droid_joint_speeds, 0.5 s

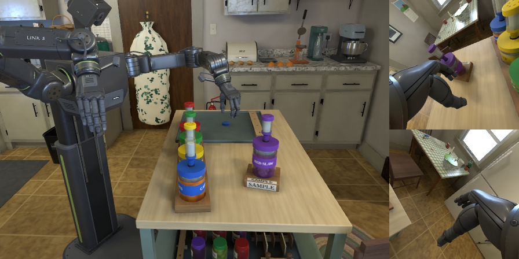R joints 157 54 -141 118 87 -81 88, 478 -308 1185, 0 0 -100, 79 -62 0, 81, tips 13 -10 103, 18 89 104, 3 90 105, -11 90 102, -24 88 86. L joints 95 52 -90 97 80 -59 23, 593 195 1065, 0 0 -100, -90 43 0, 53, tips 13 -7 105, 20 -72 105, 5 -72 105, -9 -34 55, -19 -34 49. Torso joints 744. Base. Camera 1059 -750 1447, -51 77 -39, 84 54 -2

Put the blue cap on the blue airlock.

[0.00, 0.00, 0.00, 0.00, 0.00, 0.00, 0.00, 0.00, 0.000, 0.000, 0.000, 0.000, 0.000, 0.000, 0.000, 0.000, 0.000, 0.000, 0.000, 0.000, 0.000, 0.000, 0.000, -0.17, 0.50, 0.00, 0.09, 0.00, 0.17, -0.22, 0.35, 0.000, 0.000, 0.000, 0.000, 0.000, 0.000, 0.000, 0.000, 0.000, 0.000, 0.000, 0.000, 0.000, 0.000, 0.000, 0.000, 0.000, 0.000, 0.000]
